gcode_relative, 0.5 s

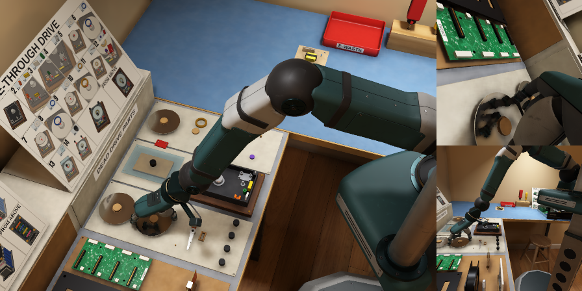R 331 561 14, 18 -4 -98, 21 98 0, 61, tips 15 -4 124, 15 100 125, 6 44 67. Base. Camera -340 606 1145, 59 -19 -79, -31 -95 0

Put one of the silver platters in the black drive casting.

G91 G1 X1.6 Y-5.7 Z17.8 A0.5 B-0.2 C-0.5 S46.3
